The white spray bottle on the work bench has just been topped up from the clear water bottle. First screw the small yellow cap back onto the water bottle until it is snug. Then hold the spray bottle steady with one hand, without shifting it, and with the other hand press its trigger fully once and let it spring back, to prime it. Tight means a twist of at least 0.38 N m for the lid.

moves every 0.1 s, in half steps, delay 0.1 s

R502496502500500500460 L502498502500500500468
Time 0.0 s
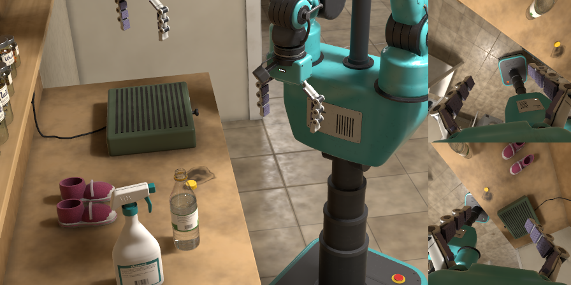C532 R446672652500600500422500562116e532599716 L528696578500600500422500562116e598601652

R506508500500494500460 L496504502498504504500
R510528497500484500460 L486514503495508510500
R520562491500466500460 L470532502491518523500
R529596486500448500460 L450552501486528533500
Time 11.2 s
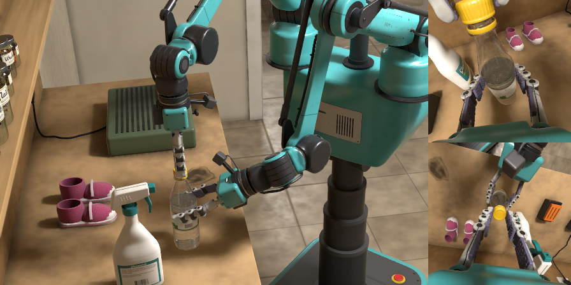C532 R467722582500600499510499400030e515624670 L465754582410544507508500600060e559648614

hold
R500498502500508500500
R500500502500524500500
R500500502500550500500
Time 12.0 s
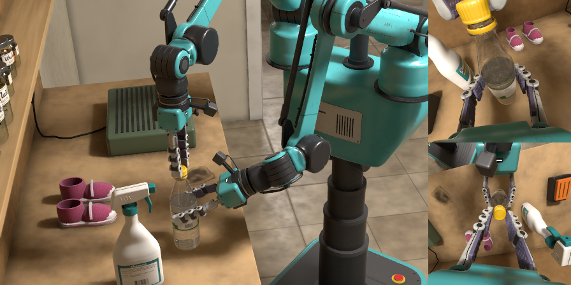C532 R467723582500600499461499408030e515624670 L465754582410544507508500600060e559648614

R502498502500628500500
R502498502500628500500
R502498502500628500500
R502498504500628500500
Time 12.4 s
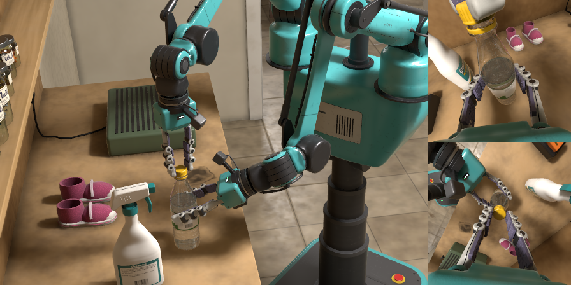C532 R467723582500600500409500458030e515624670 L465754582410544507508501600060e559648614

R500498504500628500500
R500498504500628500500
R500498502500628500500
R502498502500628500500
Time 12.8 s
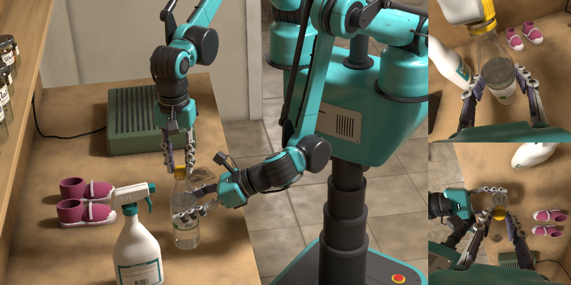C532 R467723582500600500405500531030e515625670 L465754582410543507508501600060e559648614

R502498502500628500500
R502498504500628500500
R502498504500630500500
R502498502500630500500
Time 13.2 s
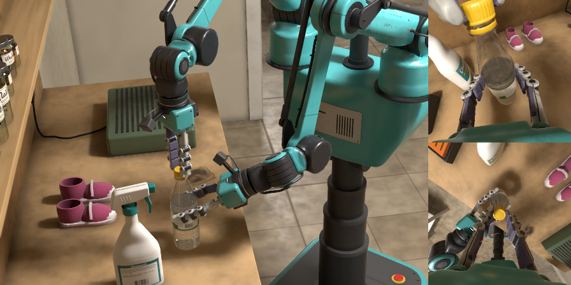C532 R467723582500600500451500587030e515625670 L465754582410543507508501600060e559648614

R502500502500628500500
R502498502500620500500
R502498502500608500500
R502498502500594500500
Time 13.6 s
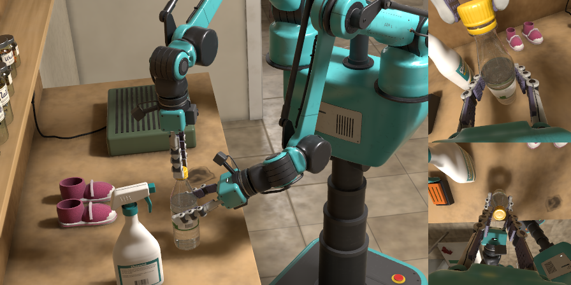C532 R467723582500600500521499598030e515625670 L465754582410543507508500600060e559648614

R502498502500580500500
R502498502500570500500
R502500502500566500500
R502498502500562500500
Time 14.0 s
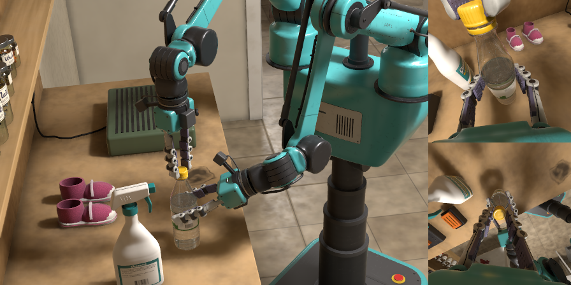C532 R467723582501600500564499577030e515625670 L465754582410543507508500600060e559648614

R502498502500556500500
R502498502500552500500
R502500502500548500500
R500500502500540502500 L502496502500498500505
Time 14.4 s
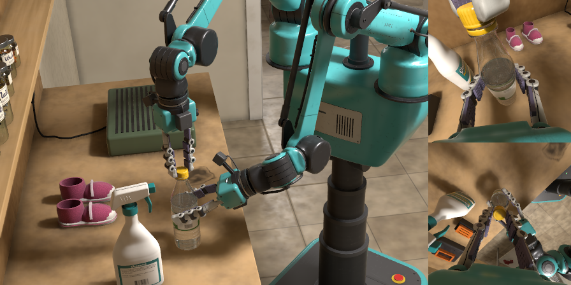C532 R467723582501600500585499553030e515625670 L465754582410544508509500600060e559648614

R500498502500532502500
R500496502500496500500 L500496502500500500500
hold
hold
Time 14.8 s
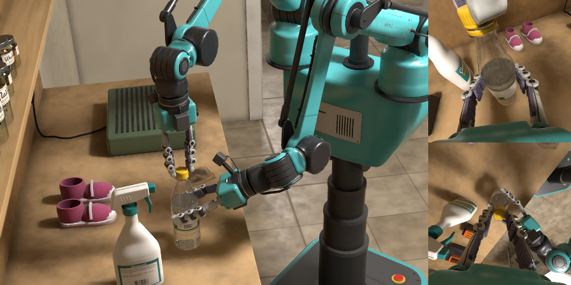C532 R467723582501600500590499543030e515625670 L465754581410543508508500600059e559648614

hold
hold
R502496502500496500520
hold
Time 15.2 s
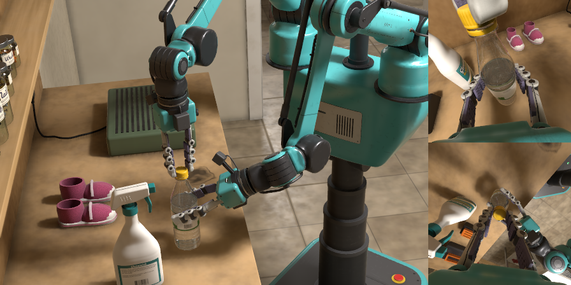C532 R467723582501600500589499546030e515625670 L465754581410544506507500600059e559648614

hold
hold
hold
hold
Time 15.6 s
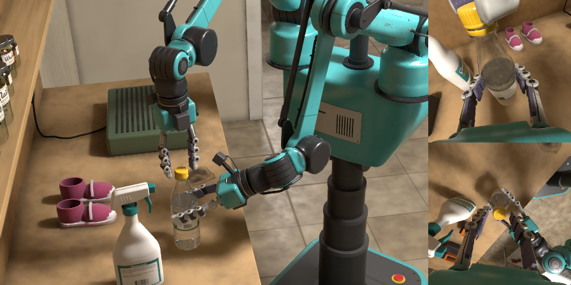C532 R467723582501600500588499547050e515625670 L465754582410543508509500600059e559648614

L502496502500500500525
hold
hold
hold
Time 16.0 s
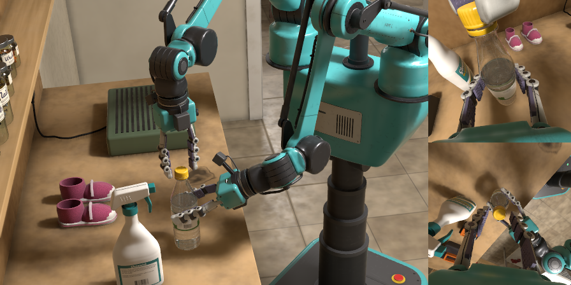C532 R467723582501600500588499547050e515625670 L465754582410543508509500600065e559648614

hold
hold
hold
R502486502 L512492501
R500474502500498502500 L526486499
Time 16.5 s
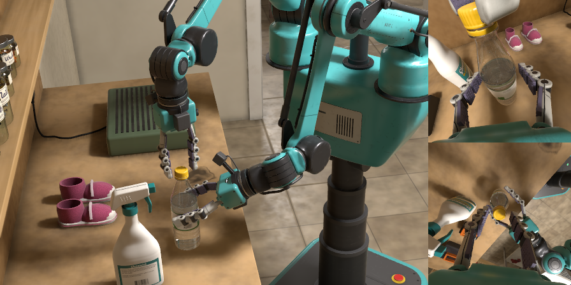C532 R467723582501600500588499547050e515625670 L465754582410543508509500600085e559648614

R496452500502482508500 L548474495
R490434495505460516500 L568466490
R481424483509440524500 L577458480500498504500
R474426469512430529500 L578454468500496508500
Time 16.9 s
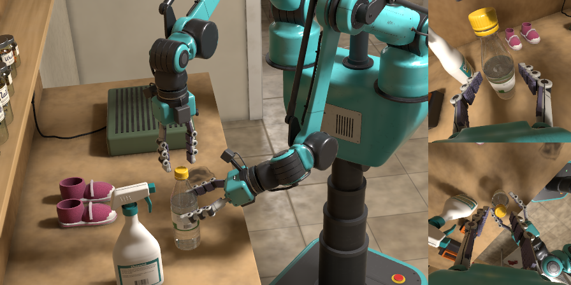C532 R466717581498600501584501555050e516623671 L471751581410543508509500600085e563645613

R469434454512426531500 L564448455501494514500
R467444442512424531500 L545444444499492516460
R466454434512424529500 L517440439499492516460
R466464430512424529500 L492438434499492516460
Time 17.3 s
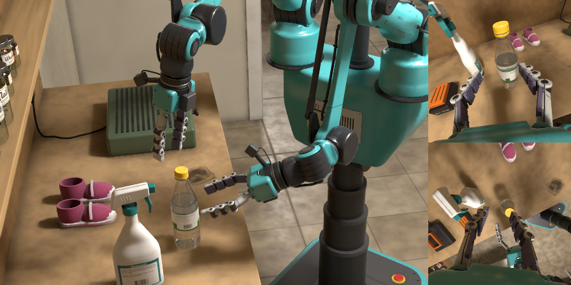C532 R461706574480598503553508584050e519625668 L483743574408538505506500600085e571640610

R468472428510424530500 L467442436501492516500
R468480426510424532500 L451448439501492518460
R470486423510426532500 L439458443501492518460
R474494425510430530500 L435466447499492516460
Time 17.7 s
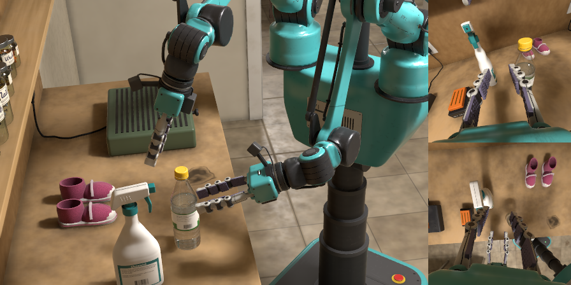C532 R455701562464593497510507599050e520630663 L479734562404530502502500600045e573639609

R481498439507442524500 L446476457499494514460
R486500457505458518500 L462482470499494510469
R493498478 L479490485
R498496492500490504500
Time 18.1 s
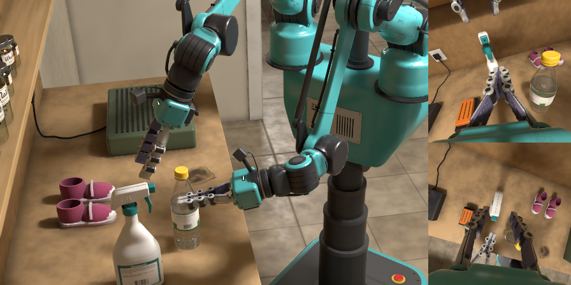C532 R451701550453588487474500597050e520634659 L470730554402522498498501600000e570643608

R500496500
L500496502
hold
hold
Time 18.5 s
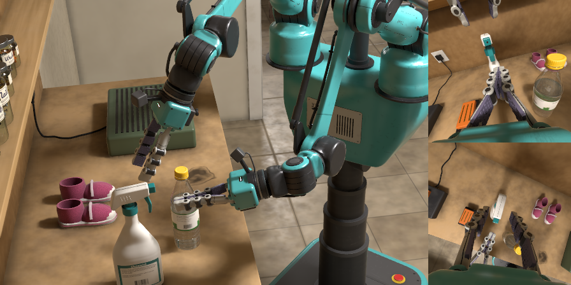C532 R451701549452587486470499595050e520635659 L469729553402521497497501600000e570643608

R488518501498506500500 L488496497500504500500
R476540495498510500500 L475496489502506500500
R462560492498514500500 L461498482502508500500
R457568488500514500500 L457498480502508500500
R464558492 L463496486
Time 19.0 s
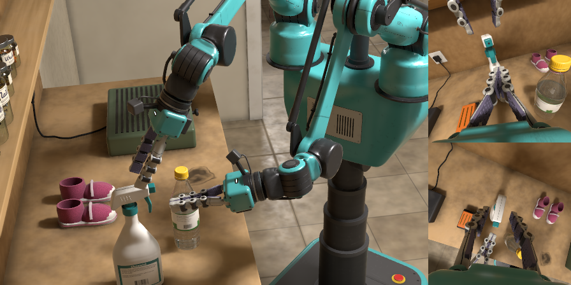C532 R448706548452587487474500597050e518639656 L466729552402521500500500600000e569646607

R474544497500504500486 L472494494
R486524503 L484494499
R494510504
R498502502
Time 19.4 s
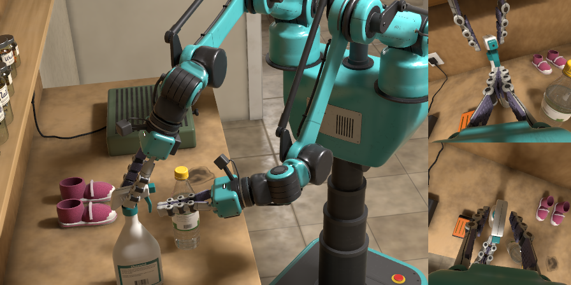C532 R442715547451587489478500598044e515647653 L460729549402521503503499600000e567648607

hold
hold
R500496502498500500474
R500496504
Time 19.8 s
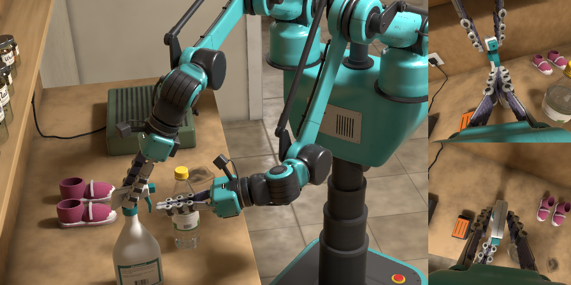C532 R442716547451587489478500598036e515648652 L460729549402521502502499600000e567649607

hold
hold
hold
hold
R500498504 L494496500
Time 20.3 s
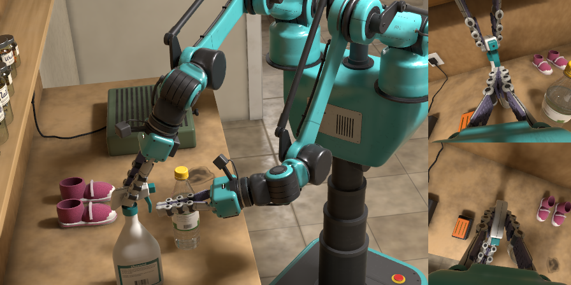C532 R442716547451587489478500598023e515648653 L460729549402521502502499600000e567649607

R502500504 L486496501
L480496499
R504502504 L478498499
R506502502 L482498497
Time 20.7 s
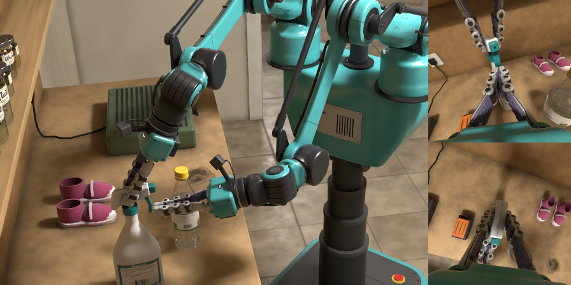C532 R442716547451586489478501598023e515647653 L457729549402521502502500600000e566650607

L482498499
R508502502
R508502504500500500500
hold
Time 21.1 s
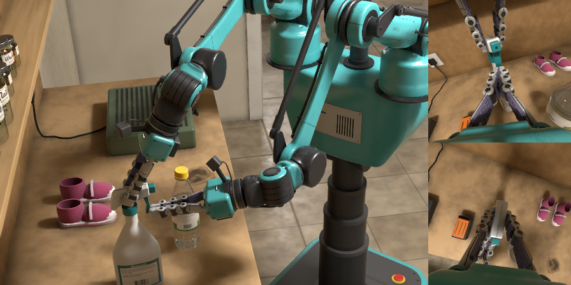C532 R442716547451586489478500598023e515648653 L456729548402521502502500600000e566651607

hold
hold
L488496503
L484496501
L480496501
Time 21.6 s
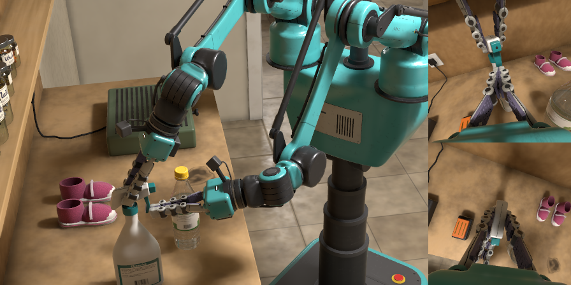C532 R442716547451586489479501598023e515647653 L456729548402521502502500600000e566651607

L478494501
L480494501
L482494501
hold
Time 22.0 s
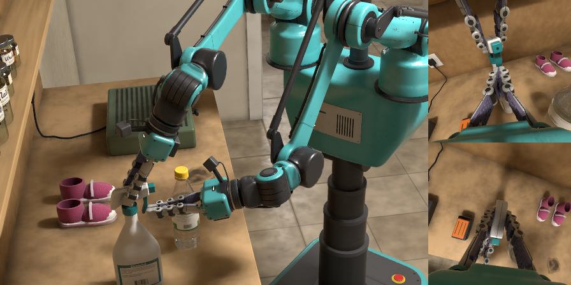C532 R442716547451586489479500598023e515647653 L454729548402521502502500600000e565651607

hold
hold
R512500503 L486494503
hold
R514500503 L484494501
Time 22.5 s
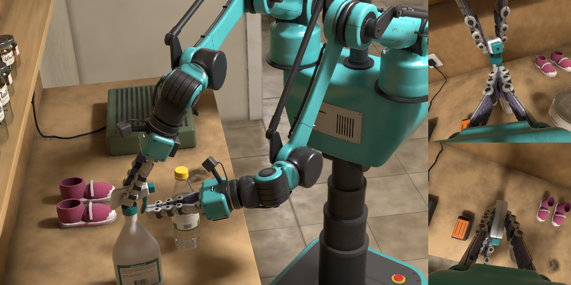C532 R442716547450586489479501598023e515647653 L454729548402521503502500600000e565652607

hold
hold
L486494501500500502500
hold
hold
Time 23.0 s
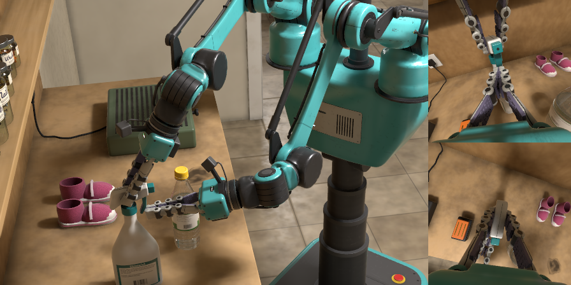C532 R442716547450586489479501598023e515647653 L454729548402521503503500600000e565652607

hold
R512500501 L496494504
R510498501 L506494508
R506498502 L521494511
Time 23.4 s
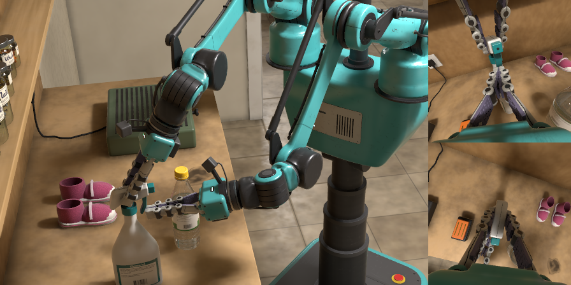C532 R442716547450586489479501598023e515647653 L454729548402521503503500600000e565652607

R506496502 L529494512
R506496502 L533492510
R504496502502500498527 L532492508
R500496502500500498500 L526492503
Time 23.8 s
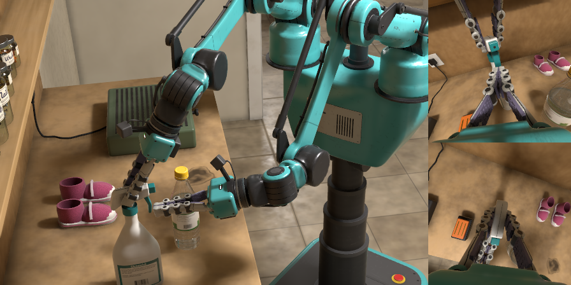C532 R442716547450586489478500598023e515647653 L459729549402520503503499600000e566650607

L516494501
hold
R500494504 L502496504
R506486506 L510494503
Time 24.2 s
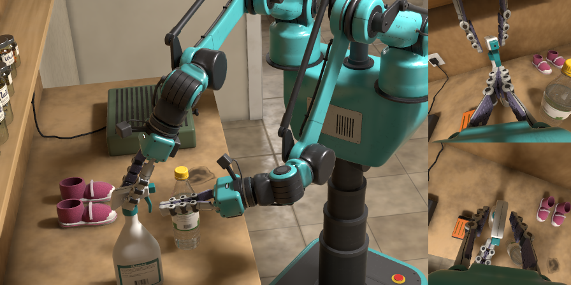C532 R442716547451586489478500598050e515648652 L461728549402520503503499600000e568648607

R514472507 L520492503500500500530
R526450509 L536488502
R535430510 L546486502
R541414512 L552486501
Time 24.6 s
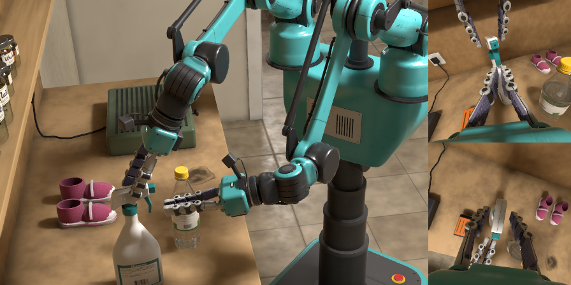C532 R445711547451586489478500598050e516645654 L465728549402520503503499600019e569647606

R541408512 L550486499
R533416512 L538488502
R524434509 L526490501
R514460507 L514494501
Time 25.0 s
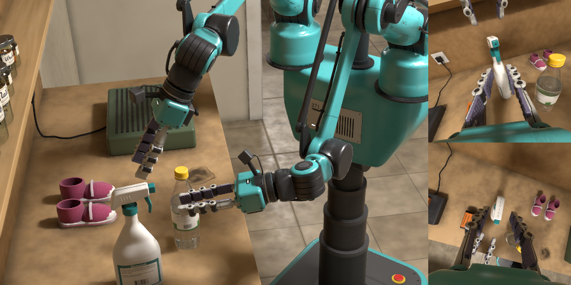C532 R451697549451586489478500598050e520638657 L473726549402520503502499600030e573643606

hold
hold
hold
L500496504
hold
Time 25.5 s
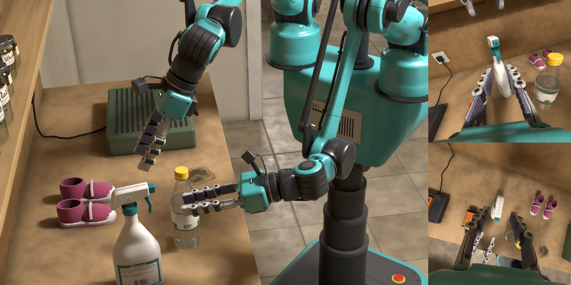C532 R452694549451586489478500598050e521636657 L474726548402520503503499600030e574643606

hold
R498496504 L498496504
hold
hold
L500496504
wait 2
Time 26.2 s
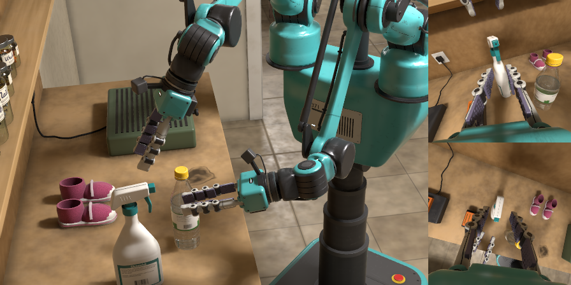C532 R452694549451586489478500598050e521636658 L474726549402520503503499600030e574643606

hold
hold
hold
hold
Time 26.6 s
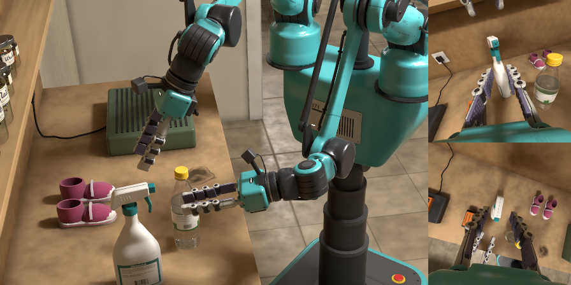C532 R452694549451586489478500598050e521636658 L474726549402520503503499600030e574643606

hold
hold
hold
hold
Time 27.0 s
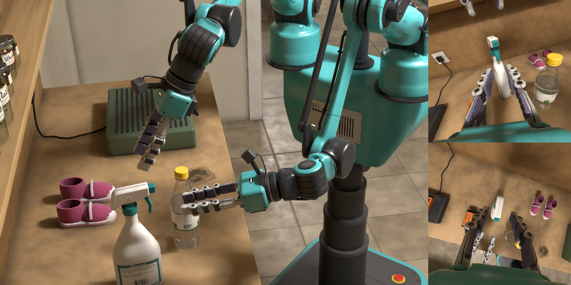C532 R452694549451586489478500598050e521636658 L474726549402520503503499600030e574643606

done
